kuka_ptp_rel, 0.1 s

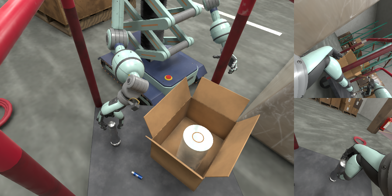R joints 10 18 19 82 -25 -99 110, 392 -578 312, 15 -14 -98, -67 -74 0, 42, tips 15 20 124, 23 77 125, 6 77 125, -10 41 65. L joints 15 25 -43 52 -13 60 135, 466 106 338, -11 -98 17, -99 11 3, 96, tips 15 12 123, 21 -106 124, 4 -106 125, -13 -107 122. Torso joints 22. Camera 777 -740 935, -49 45 -75, 66 75 1

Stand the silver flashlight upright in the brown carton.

R: GRIP(45.7)
